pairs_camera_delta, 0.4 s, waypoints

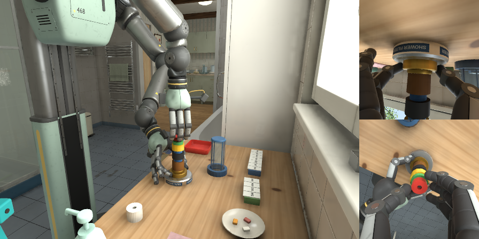R -6 45 698, 0 97 25, 20 25 -95, 31, tips 0 -23 145, 23 18 145, 0 26 147, -23 19 145. L -11 168 734, 53 75 -40, 74 -18 65, 52, tips 0 37 144, 23 -78 145, 0 -33 146, -23 -78 145. Base. Camera 385, 0 -97 -25

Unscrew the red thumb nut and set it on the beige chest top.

R: position x=-1 y=+1 z=+0 rotation rx=+0.3 ry=+46.5 rz=+12.4 grip=+7 thumb thumb_x=+0 thumb_y=-6 thumb_z=-1 index index_x=+0 index_y=+9 index_z=+1 middle middle_x=+0 middle_y=+1 middle_z=-1 ring ring_x=+0 ring_y=+8 ring_z=+1 | L: position x=+0 y=+3 z=+2 rotation rx=+0.2 ry=+0.1 rz=+0.1 grip=-15 thumb thumb_x=+0 thumb_y=-32 thumb_z=-10 index index_x=+0 index_y=+0 index_z=+0 middle middle_x=+0 middle_y=+46 middle_z=-21 ring ring_x=+0 ring_y=+0 ring_z=+0 | base forward=+0 left=+0 turn_left=+0.0
